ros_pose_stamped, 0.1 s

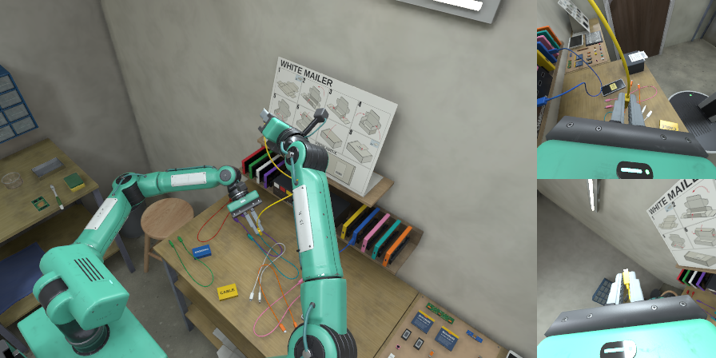R 642 4 723, 39 92 -9, 66 -35 -66, 11. L 613 25 277, -18 -83 -53, -90 35 -26, 8. Base. Camera 72 -541 1256, 52 50 -69, 69 -73 -1
right_pose: {position: {x: 0.6424, y: 0.0040, z: 0.7229}, orientation: {x: -0.721, y: -0.161, z: -0.393, w: 0.548}}
right_gripper: {position: 0.0112}
left_pose: {position: {x: 0.6135, y: 0.0253, z: 0.2774}, orientation: {x: 0.440, y: -0.756, z: 0.358, w: 0.324}}
left_gripper: {position: 0.0078}
base: {forward: 0.0000, left: 0.0000, turn_left: 0.000}

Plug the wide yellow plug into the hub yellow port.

right_pose: {position: {x: 0.6480, y: -0.0181, z: 0.6744}, orientation: {x: -0.721, y: -0.109, z: -0.389, w: 0.563}}
right_gripper: {position: 0.0000}
left_pose: {position: {x: 0.6233, y: 0.0288, z: 0.2745}, orientation: {x: 0.419, y: -0.765, z: 0.406, w: 0.274}}
left_gripper: {position: 0.0000}
base: {forward: 0.0002, left: 0.0000, turn_left: 0.000}
